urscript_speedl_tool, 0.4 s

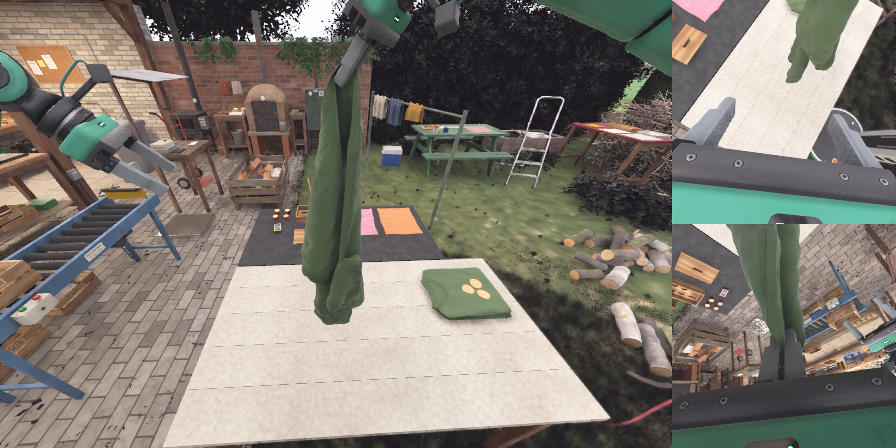R 14 26 469, -54 81 22, -51 -10 -85, 3. L -338 184 410, 57 78 27, 42 1 -91, 103. Base. Head -2 36. Camera 941, 0 59 81, 100 0 0

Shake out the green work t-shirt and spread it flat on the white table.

speedl(in_tool([0.009, -0.010, 0.016, 0.10, 0.08, 0.64]), a=5) # right
rq_move(255) # right
speedl(in_tool([-0.008, 0.043, 0.090, 0.06, 0.21, -0.03]), a=5) # left
rq_move(31) # left
set_base([0.000, 0.000, 0.000])
set_head([0.00, 0.00])
